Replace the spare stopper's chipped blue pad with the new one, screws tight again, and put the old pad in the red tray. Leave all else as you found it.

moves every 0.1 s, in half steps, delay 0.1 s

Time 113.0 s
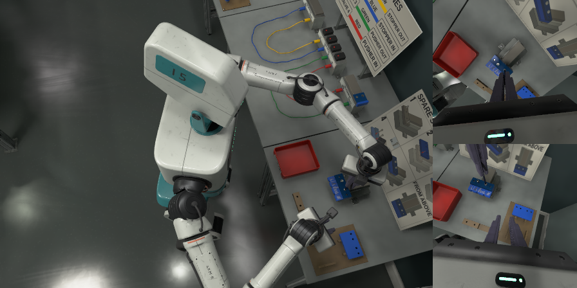C566 R587823319549584524545499411024e502782250 L608820354500600500596500471004e566763416

L500498500500402500500
L500492500499446499500
L500488500500498500500
L500490500500548500500
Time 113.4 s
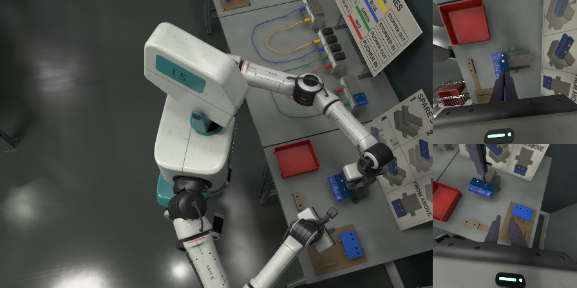C566 R587823319549584524545499411024e502782250 L608819354500600500597500524004e566762415

L499496499500586500500
L500500500500602500500
L500500500500604500500
L499500501499604499500
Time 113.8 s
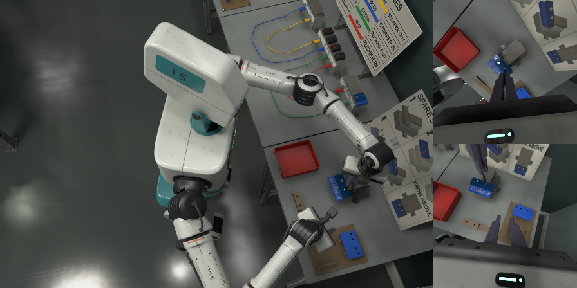C566 R587823319549584524545499411024e502782250 L608819354499600500592501460004e566761415

L499500501499604499500
L501500501499604501500
L501500501499604501500
L500500500500604500500
